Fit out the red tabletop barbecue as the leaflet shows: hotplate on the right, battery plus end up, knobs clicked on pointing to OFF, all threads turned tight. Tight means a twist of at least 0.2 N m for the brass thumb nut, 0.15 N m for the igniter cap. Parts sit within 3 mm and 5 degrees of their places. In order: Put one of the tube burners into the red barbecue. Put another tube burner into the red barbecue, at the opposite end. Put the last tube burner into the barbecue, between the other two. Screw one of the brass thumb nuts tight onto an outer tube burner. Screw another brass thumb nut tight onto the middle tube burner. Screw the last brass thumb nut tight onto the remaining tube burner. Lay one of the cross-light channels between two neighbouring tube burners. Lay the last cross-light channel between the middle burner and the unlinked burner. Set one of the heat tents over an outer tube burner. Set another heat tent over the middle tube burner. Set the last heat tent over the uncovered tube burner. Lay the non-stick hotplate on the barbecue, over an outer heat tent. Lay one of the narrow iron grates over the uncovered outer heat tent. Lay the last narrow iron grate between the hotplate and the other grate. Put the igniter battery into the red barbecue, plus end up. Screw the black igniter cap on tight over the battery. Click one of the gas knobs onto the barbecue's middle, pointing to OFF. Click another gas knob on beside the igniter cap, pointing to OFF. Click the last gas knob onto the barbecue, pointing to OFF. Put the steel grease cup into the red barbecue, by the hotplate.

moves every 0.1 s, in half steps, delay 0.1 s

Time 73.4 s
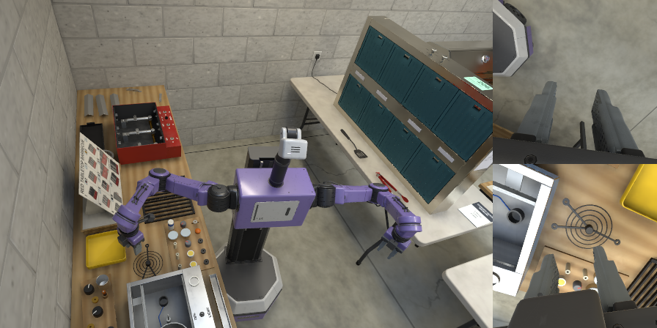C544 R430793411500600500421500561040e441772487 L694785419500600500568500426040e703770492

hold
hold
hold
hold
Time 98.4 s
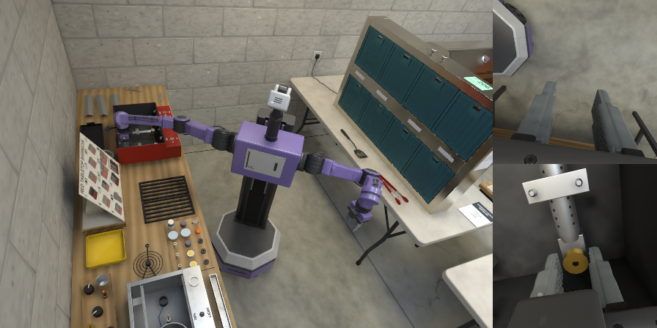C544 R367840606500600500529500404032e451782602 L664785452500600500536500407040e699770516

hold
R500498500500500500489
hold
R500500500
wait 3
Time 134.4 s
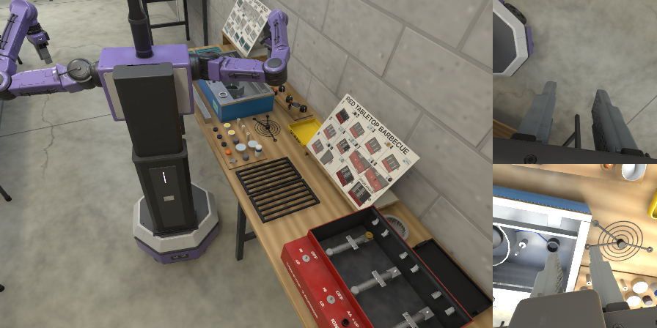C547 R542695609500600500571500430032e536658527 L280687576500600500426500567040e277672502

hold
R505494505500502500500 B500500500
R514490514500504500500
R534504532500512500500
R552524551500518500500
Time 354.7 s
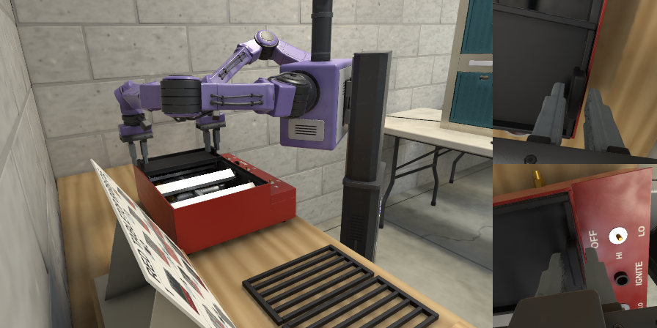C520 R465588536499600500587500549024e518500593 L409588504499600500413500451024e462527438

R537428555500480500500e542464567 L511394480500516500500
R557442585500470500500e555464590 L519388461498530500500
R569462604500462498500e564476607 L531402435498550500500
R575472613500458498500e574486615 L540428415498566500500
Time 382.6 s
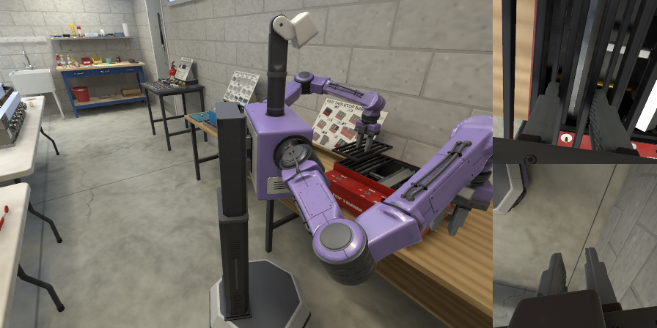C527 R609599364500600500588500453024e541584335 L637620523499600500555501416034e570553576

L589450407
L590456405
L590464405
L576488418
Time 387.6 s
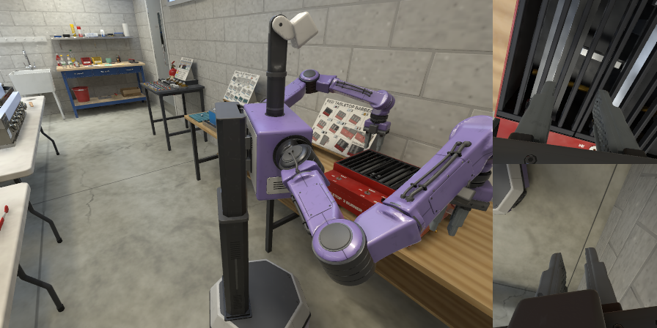C527 R609599364500600500588500453024e541584335 L641618521502600500570498429042e575550568

L410482601501476502500e406502589
L410482603501476504500
L410482603501476504500
L410484603501476504500
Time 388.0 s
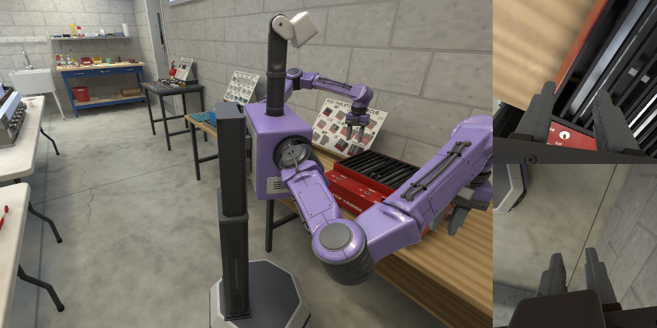C527 R609598364500600500588500453024e541584335 L625614539502600500580498440042e558550585

L410482601501476502500
L412482604501476502500
L410482603501476502500
L410484601499476502500
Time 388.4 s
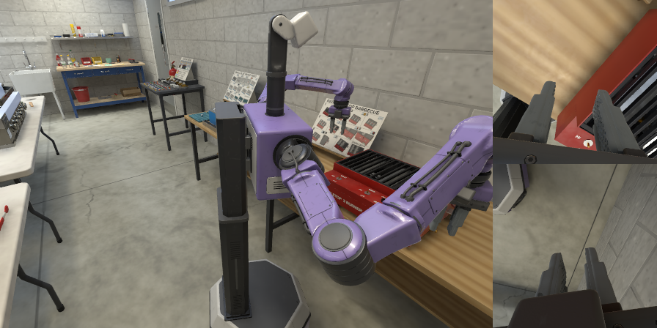C527 R609599364500600500588500453024e541584335 L610611556502600500587498452042e538555596

L410484601499476502500
L413484600501476504500
L412482602501476504500e427620508
L413482600501476504500e430602497
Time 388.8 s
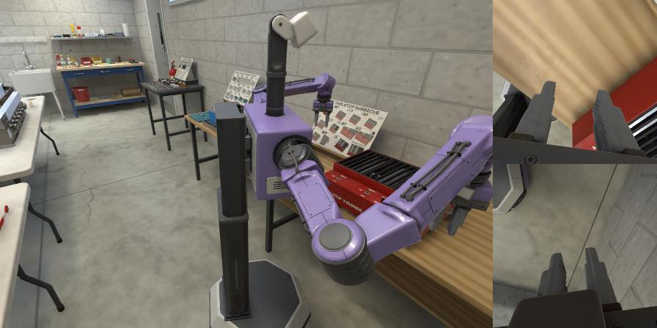C527 R609598364500600500588500453024e541584335 L595608573502600499594498465042e520573602

L418486597501476502500e432576489
L424490589503478503500e433542487
L443496567503484503500e447520489
L466506540e467508492
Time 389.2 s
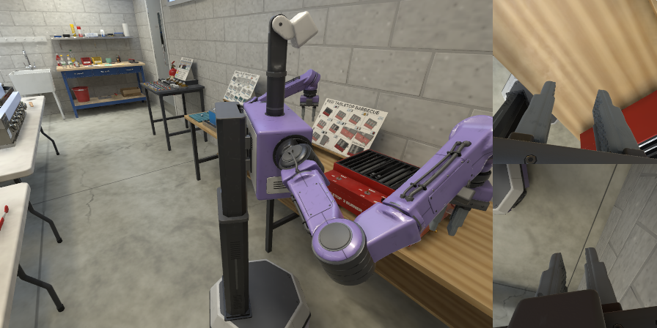C527 R609598364500600500588500453024e541584335 L581605589502600499597498477042e508589601

L487512517e487506496
Le496500499
hold
hold
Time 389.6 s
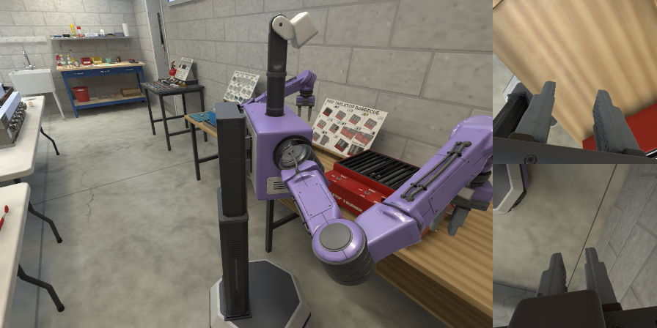C527 R609599364500600500588500453024e541584335 L578607593501600500598499480042e504590600

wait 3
L502502501
L501504502
hold
hold
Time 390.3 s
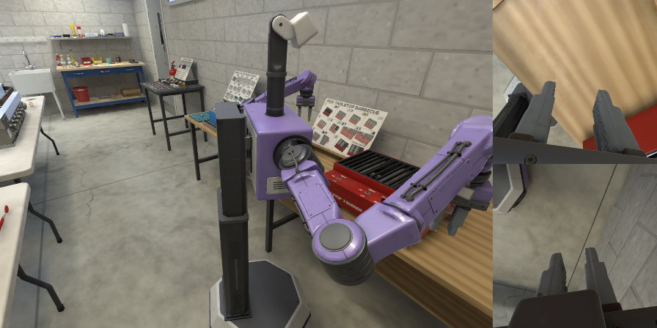C527 R609599364500600500588500453024e541584335 L578607593501600500598499480042e504590600

hold
B500500499
B504500492
B513500477
R501500498 L504500499 B523499458
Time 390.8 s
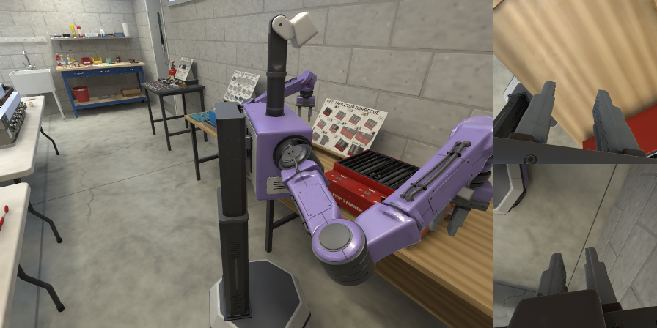C527 R609598363500600500588500453024e541584335 L579607593501600500598499479042e504590600

B532498441
R506504495 L512502495 B538497429
B541497425
B541497426
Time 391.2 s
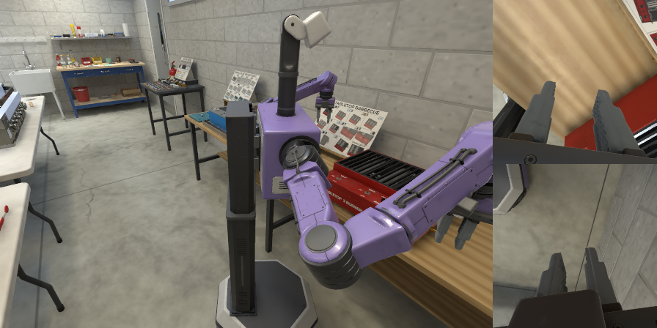C527 R605598352500600500581500441024e534584333 L608607583501600500594499466042e535590600

L498498499 B538497432
B532498441
B524498456
L495498503 B514499476
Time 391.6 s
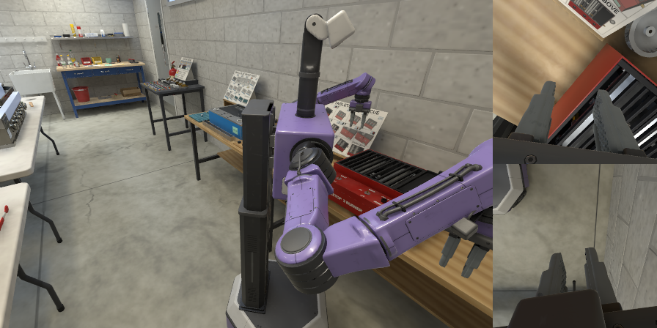C527 R597599336500600500568500427024e523584332 L643607562500600500586500449042e575590594

R497498503 B503499490
L492498506 B493499493
B484500484
L496498501 B475500471
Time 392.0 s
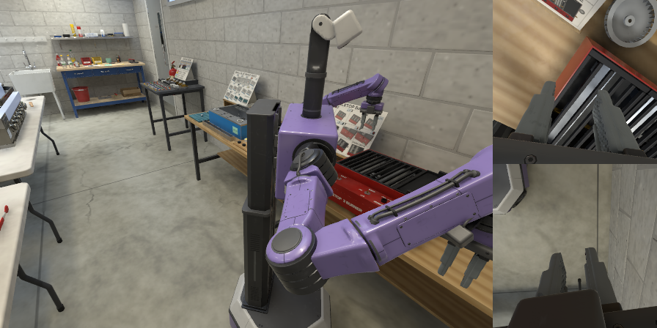C527 R593599333500600500564500423024e519584332 L650607557500600500583500445042e583590592

B467501461
B459501452
R494498500 L498498499 B452502442
B444503435
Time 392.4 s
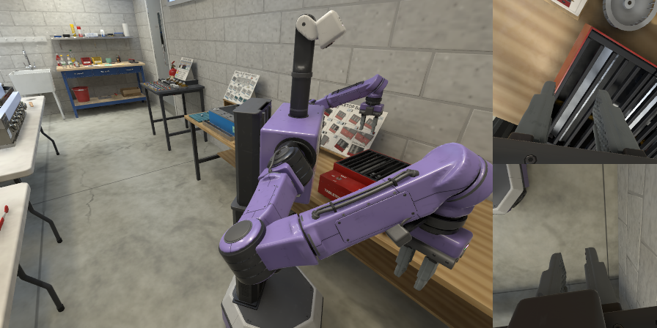C527 R568599332500600500557500418024e495584338 L647607549501600500578500437042e584590590

B439504427
B434504423
L498500499 B430505418
R499498502 B426505414
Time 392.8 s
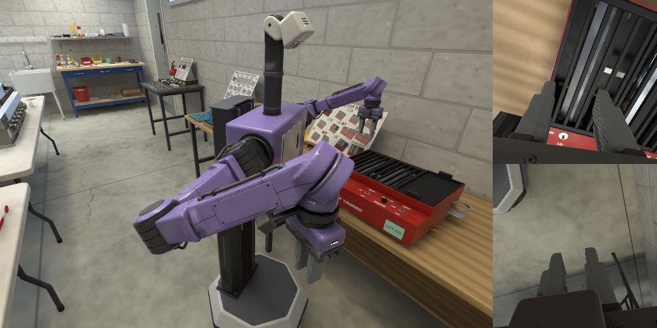C527 R520599337500600500540500408024e449584357 L639607535501600500564500423042e585590588

B424506411
R497498503 B423506410
B424507409
B425507411
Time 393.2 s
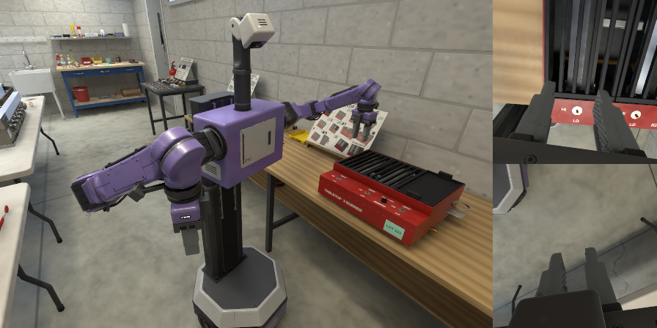C527 R462599356500600500517500401024e398584393 L625607520501600500544500410042e585590584

B426506415
B429506421
B433505424
B438505428
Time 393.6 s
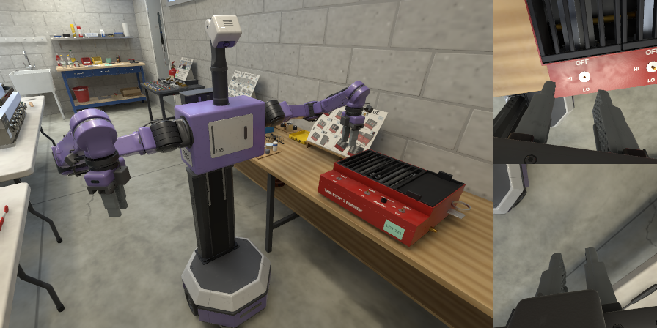C527 R410599389500600500493500400024e357584440 L608607509501600500521500402042e585590581

R505500497 B444504437
B451503444
L504502501 B458503454
B466502462
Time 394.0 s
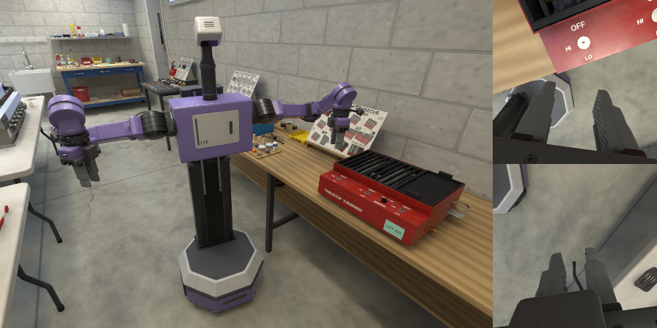C527 R377598422500600500474500403024e334584482 L593607503501600499503499400042e584590578

R503500497 B474502471
B483501483
R504502495 L502502499 B491501492
R504502495 B492501504
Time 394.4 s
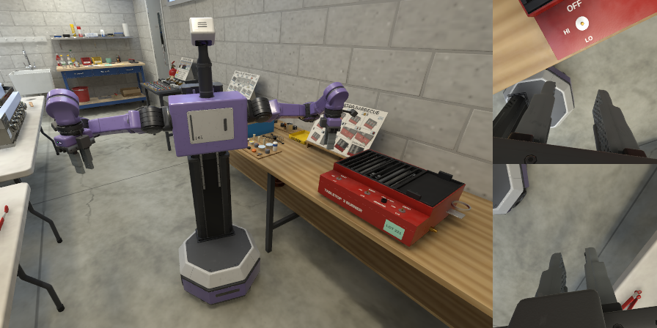C527 R363598440500600499466500406024e326584503 L586607503501600499494499400042e583590577

B483501517
B468500535
R500496508 L499496512 B454499554
R501494511 L499496516498498499500 B443497569
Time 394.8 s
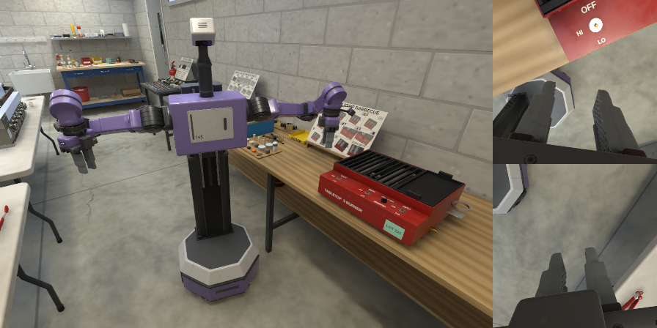C527 R366599442500600500469500405024e326584505 L586608512500600500497500400042e580590588

B436496576
R502500501 B435495579
L498498499 B438495574
B445496565
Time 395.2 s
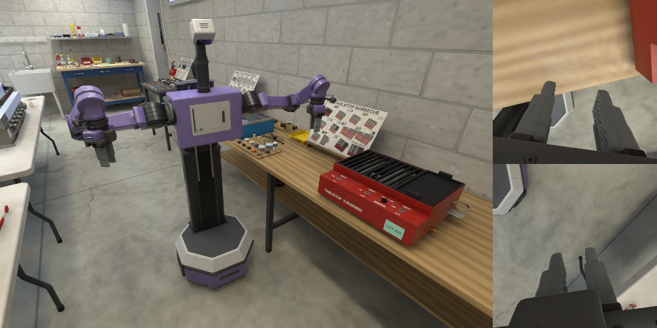C527 R380598452500600500487500401024e329584505 L583608562501600499517499401042e563590634

B455497551
L500500494 B469498535
R500502494 B485499518
L503502488
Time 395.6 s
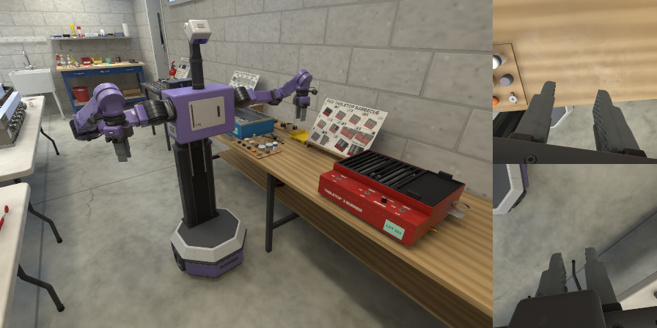C527 R389598460500600499502499400024e331584504 L573607600501600499531499405042e543590667

R500504494
hold
R497498503
hold
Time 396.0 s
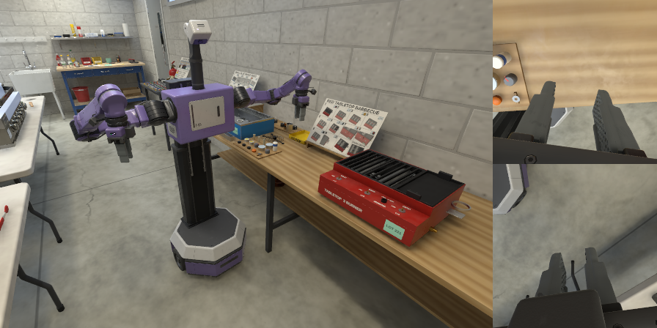C527 R390599460500600500503500400024e331584505 L574607600501600500532500405042e542590669

hold
hold
hold
hold
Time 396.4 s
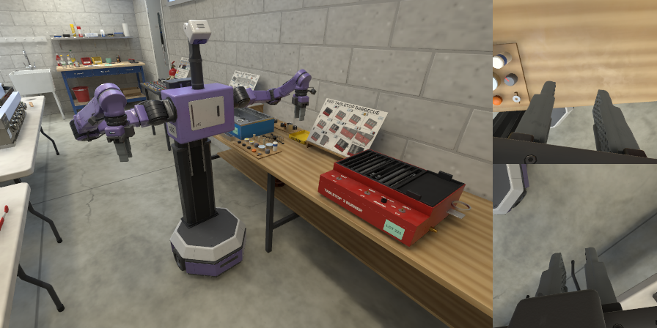C527 R389598460500600500503500400024e331584505 L573607600501600500532500405042e542590669

hold
L504488507500498500500 B500500500
L511480520500492500500
L529482552500482500500e478486525
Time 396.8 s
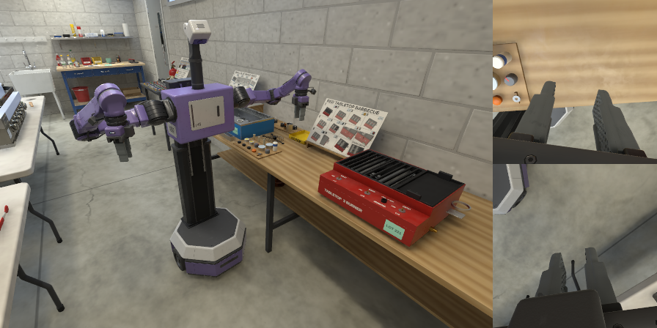C527 R389598460500600500503500400024e331584505 L573607600501600500532499405042e542590669

L545496584500470500500e462490539
L558506610500462500500e449494548
L561510620500458500500e447494545
L556512624500458500500e446490543
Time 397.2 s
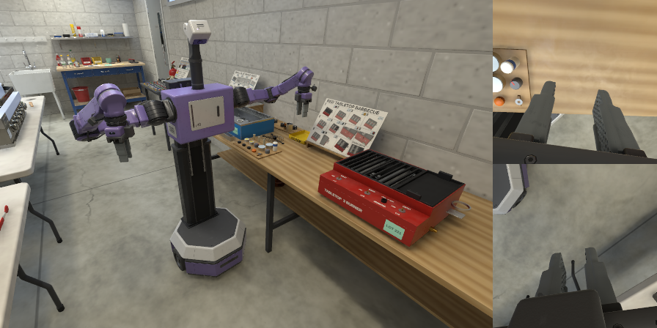C527 R389598460500600500503500400024e331584505 L580605612501600500546499411042e537588674

L546512628500456500500e442482544
L531512632500454500500e435480544
L513512635500454500500e427480543
L492512635502454499500e419490541
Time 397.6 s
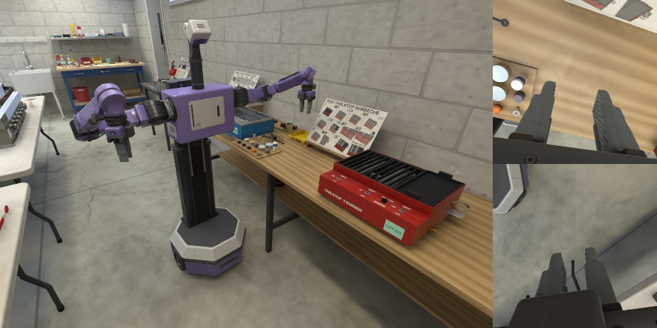C527 R389598460500600500503500400024e331584505 L588607634500600499567499426042e527586682

L476512635502456499500e414500538
L464510631502456499500
L458512630500458500500
L460512630500458500500
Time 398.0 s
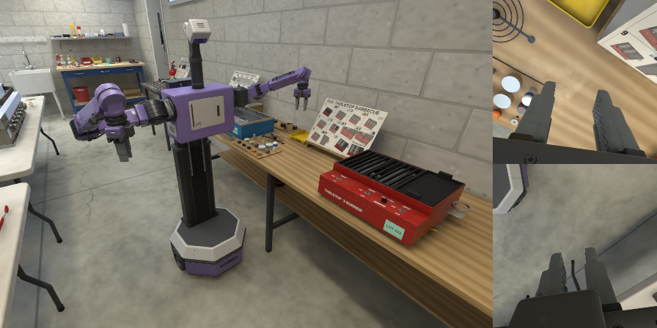C527 R389598460500600500503500400024e331584505 L585609657501600500584499447042e513585688

L466512632500458500500
L474512634500456500500e454514508
L480512636499456502500e470514504
L486512635499458502500
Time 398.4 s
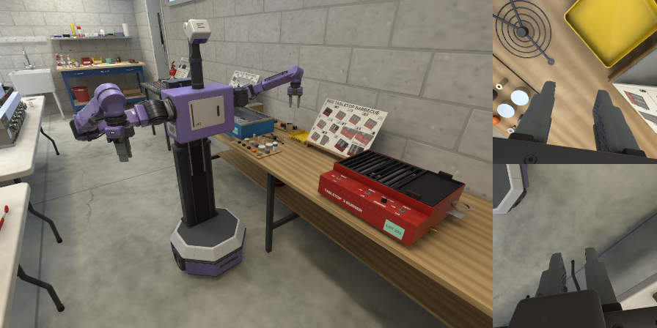C527 R389598460500600500503500400024e331584505 L579611680501600499595499470042e501587691

L492512637502458501500
L494512636502458501500e504498499
L496512636502458501500e517492499
L498512637502458501500
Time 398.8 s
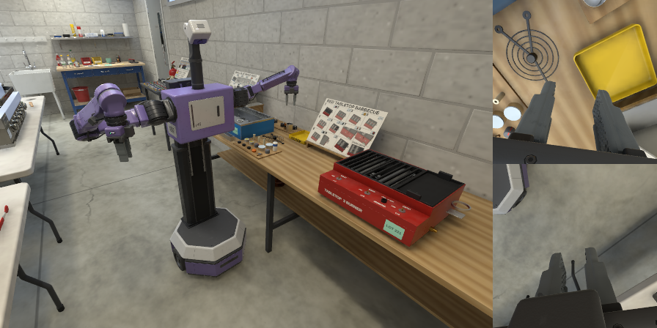C527 R389598460500600500503500400024e331584505 L577613704501600499600499495042e500589691

L498512637502458501500
L498512637502458499500
L499512633502458499500
L498524614502464499500
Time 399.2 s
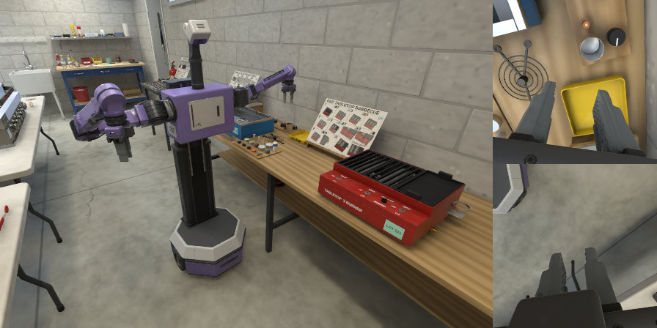C527 R389598460500600500503500400024e331584505 L576615728500600498598500521042e506587690

L500534587502472501500
L500538552
L504530524
L504518507504498499500
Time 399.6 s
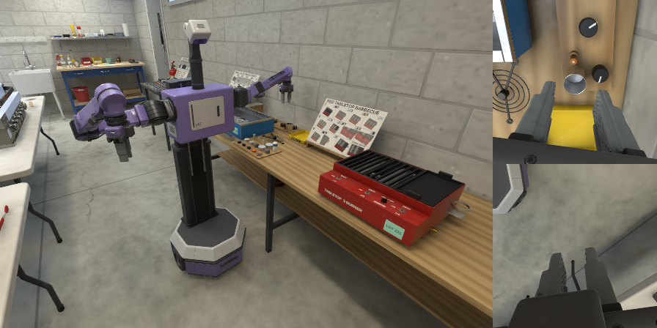C527 R389598460500600500503500400024e331584505 L575621745500600498592500538042e518582686

hold
hold
hold
L501510496500500500486
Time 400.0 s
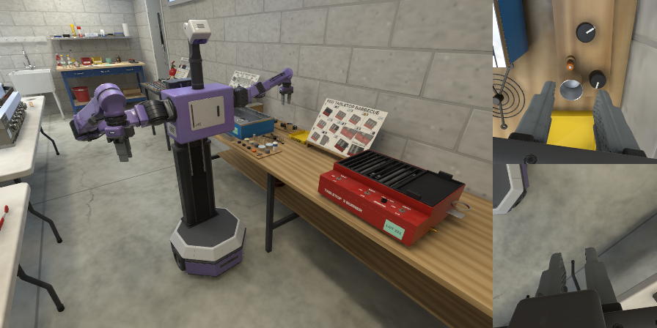C527 R389598460500600500503500400024e331584505 L576623746501600500592500539042e518583686

L502526492e492526500
L503554482e483550501
L507576475
L509596467
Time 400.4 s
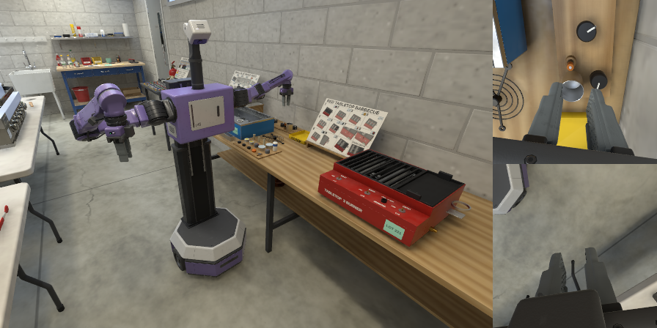C527 R389598460500600500503500400024e331584505 L576627744501600500592499539028e517587687

L509602467
L506594471
L504576478e490542493
L501550488
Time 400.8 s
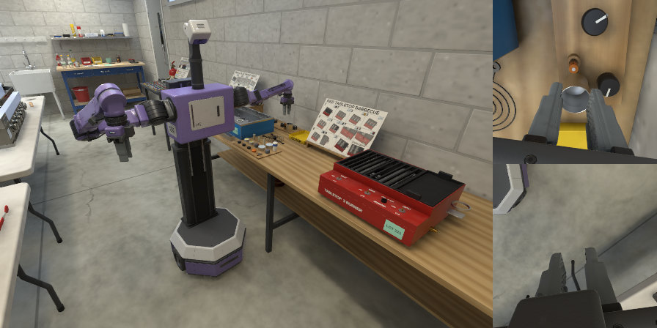C527 R389598460500600500503500400024e331584505 L577644739500600500592500539028e513597686

L502530494
L500514500
L500506500
hold
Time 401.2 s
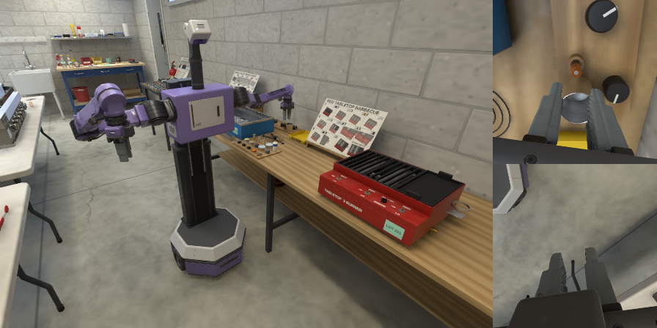C527 R389598460500600500503500400024e331584505 L578651737501600500592500539028e512601685

hold
L499496504
L495498509
L494520515
L491546516
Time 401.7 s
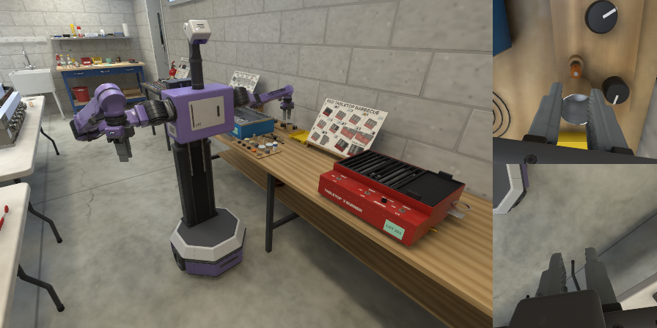C527 R389598460500600500503500400024e331584505 L578651738501600499592500539028e512601685

L494558513
L498552508
L499536502
L500524500
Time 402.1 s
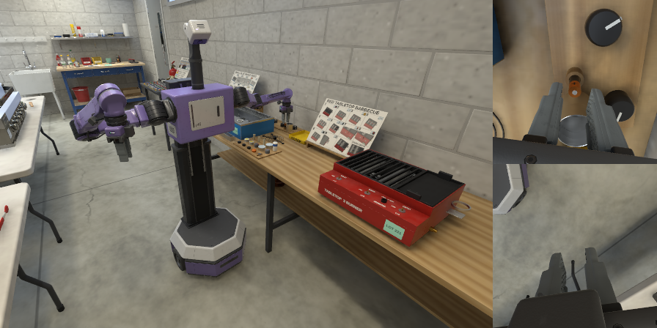C527 R389598460500600500503500400024e331584505 L577659740500600499592500539028e514602684

hold
L500506500
hold
hold
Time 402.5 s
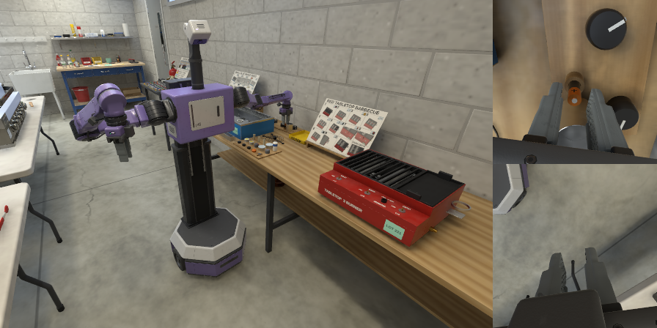C527 R389598460500600500503500400024e331584505 L577662740501600500592500539028e514603684

hold
L500500500500500500481
hold
hold
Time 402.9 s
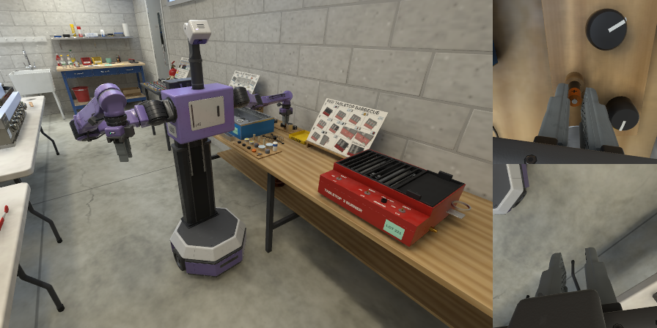C527 R389598460500600500503500400024e331584505 L577662740501600500592500539013e514603684

hold
L500498500
L500484500e498502499
L500464500e496498501
L500430500
L499400498
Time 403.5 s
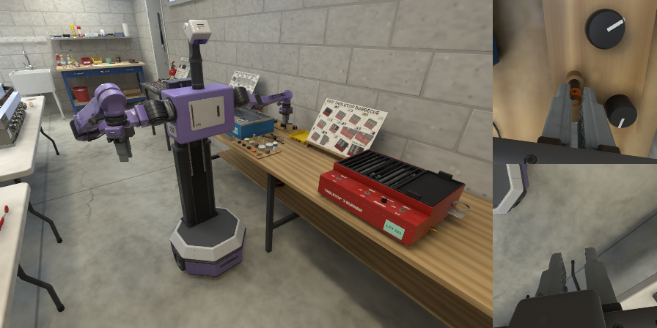C527 R390598460500600500503500400024e331584505 L577660740501600499592499539013e514603684

L499380487500502500500
L501374473500506500500e481468515
L505384447500510500500
L508400421499514502500
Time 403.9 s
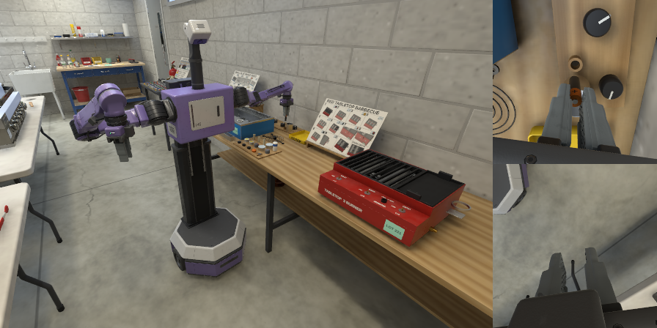C527 R389598460500600500503500400024e331584505 L577641739501600500592499538013e511597687

L512428395499518502500
L512452379498520501500
L512470370498522501500e469494508
L514478367498522501500
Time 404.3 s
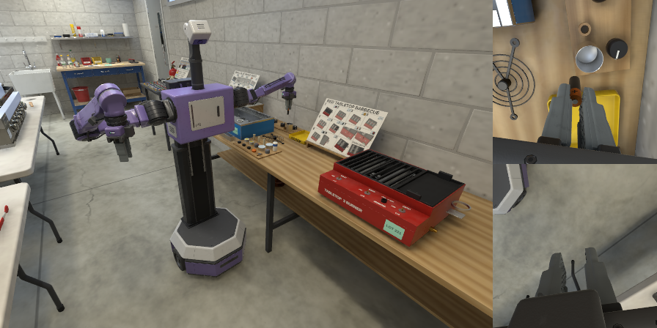C527 R389598460500600500503500400024e331584505 L578627723501600501596498529013e504595689

L518482366498522501500
L520484364498522501500
L524484365496522501500e514478502
L526482366496522501500e525480499
